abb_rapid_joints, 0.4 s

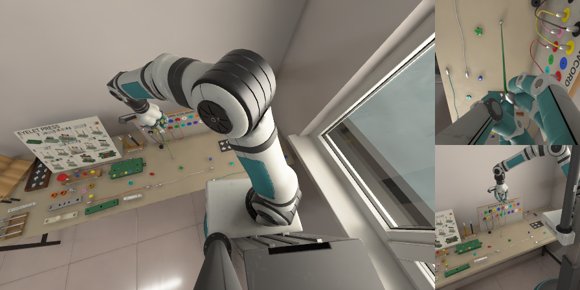R joints -52 24 93 -8 62 93, 432 423 357, 10 -8 -99, 78 -61 13, 25, tips 0 28 100, 15 -5 146, 11 13 146, -11 13 147, -15 -5 147. Torso joints 789. Base. Camera 7 186 917, 48 -4 -88, -8 -100 0
MoveAbsJ [-51.8,24.5,93.2,-8.2,62.3,93.4], vmax, fine, tool0;
g_MoveTo 25.2;
Set_thumb [0.0,27.9,100.4];
Set_index [15.2,-5.3,146.5];
Set_middle [11.0,12.8,145.9];
Set_ring [-10.5,13.3,146.9];
Set_little [-15.2,-5.0,146.8];
Set_torso [789.1];
Set_base [0.0,0.0,0.0];

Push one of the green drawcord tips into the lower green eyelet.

MoveAbsJ [-46.7,11.2,103.8,-12.6,62.0,82.9], vmax, fine, tool0;
g_MoveTo 9.7;
Set_thumb [0.0,27.9,100.8];
Set_index [15.9,-5.3,146.5];
Set_middle [-1.0,11.1,141.1];
Set_ring [1.6,12.9,142.6];
Set_little [-15.0,-5.3,146.9];
Set_base [0.1,0.0,0.0];
